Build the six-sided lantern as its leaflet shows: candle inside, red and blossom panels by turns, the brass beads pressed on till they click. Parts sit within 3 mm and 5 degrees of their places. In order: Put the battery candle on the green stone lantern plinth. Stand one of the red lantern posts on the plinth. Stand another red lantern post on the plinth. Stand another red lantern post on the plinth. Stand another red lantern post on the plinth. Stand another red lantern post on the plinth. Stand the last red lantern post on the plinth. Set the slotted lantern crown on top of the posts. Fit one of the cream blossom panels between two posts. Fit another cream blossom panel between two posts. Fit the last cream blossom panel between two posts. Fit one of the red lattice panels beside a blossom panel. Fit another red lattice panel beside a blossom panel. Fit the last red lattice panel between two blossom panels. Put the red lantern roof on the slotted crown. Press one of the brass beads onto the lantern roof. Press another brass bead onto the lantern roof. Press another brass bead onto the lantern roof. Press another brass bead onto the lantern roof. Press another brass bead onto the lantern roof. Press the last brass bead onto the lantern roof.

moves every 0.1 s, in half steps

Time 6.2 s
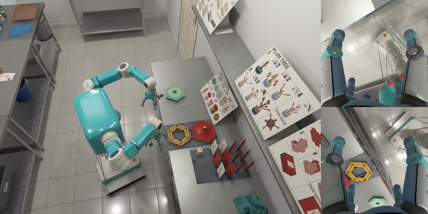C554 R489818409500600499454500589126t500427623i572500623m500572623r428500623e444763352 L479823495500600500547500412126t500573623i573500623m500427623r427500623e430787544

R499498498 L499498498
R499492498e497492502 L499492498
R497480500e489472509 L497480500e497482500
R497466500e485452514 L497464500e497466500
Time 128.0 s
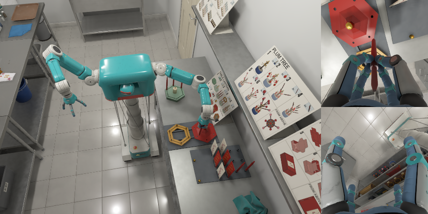C554 R347795467500600501598500517126t500427623i572500623m500572623r428500623e316732526 L576840454500600500557500418008t500510622i511500622m500489622r490500622e572797521

Li478503486r521503487 B426500500
Li478503486r521503487 B427500500
Li478503486r521503487 B427500500
Li478503486r521503487 B429500500
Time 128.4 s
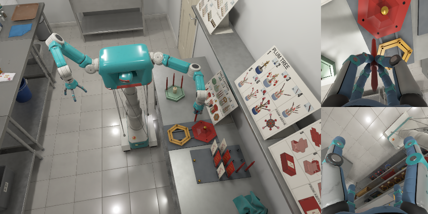C554 R342795499500600501598500517126t500427623i572500623m500572623r428500623e311732558 L571840486500600500557500418008t500510622i511500622m500489622r490500622e566797553

Li478503486r521503487 B430500500
Li478503486r521503487 B432500500
Li478503486r521503487 B434500500
Li478503486r521503487 B436500499
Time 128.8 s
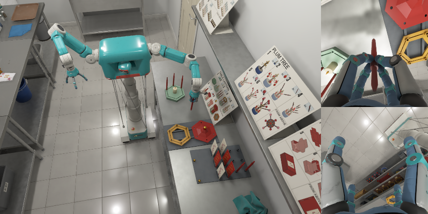C554 R337795525500600501598500517126t500427623i572500623m500572623r428500623e305732589 L566840512500600500557500418008t500510622i511500622m500489622r490500622e561797583

Li478503486r521503487 B440500499
Li478503486r521503487 B443500499
Li478503486r521503487 B446500499
Li478503486r521503487 B449500499
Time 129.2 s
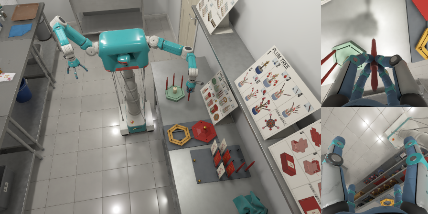C554 R332795553500600501598500517126t500427623i572500623m500572623r428500623e301732614 L561840540500600500557500418008t500510622i511500622m500489622r490500622e556797608

Li478503486r521503487 B453500499
Li478503486r521504487 B457500499
Li478503486r521504487 B462500499
Li478504486r521504486 B465500499
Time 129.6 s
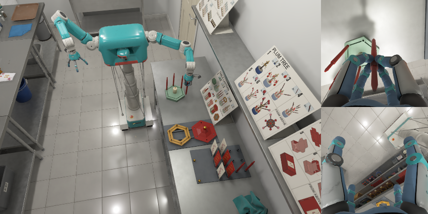C554 R329795569500600501599500517126t500427623i572500623m500572623r428500623e297732633 L558840556500600500557500418008t500510622i511500622m500489622r490500622e553797627

Lt500484489i478504486r521504486 B470500499
Li478504486r521504486 B475500499
Li478504486r521504487 B479500499
Li478504486r521504487 B484500499
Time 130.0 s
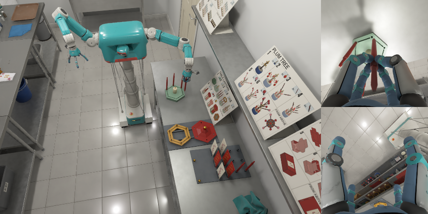C554 R327795582500600501599500517126t500427623i572500623m500572623r428500623e295732645 L556840568500600500557500418008t500510622i511500622m500489622r490500622e551797639

Li478504486r521504487 B489500499
Li478504486r521504487 B494500499
Li478504486r521504487
Li478504486r521504487
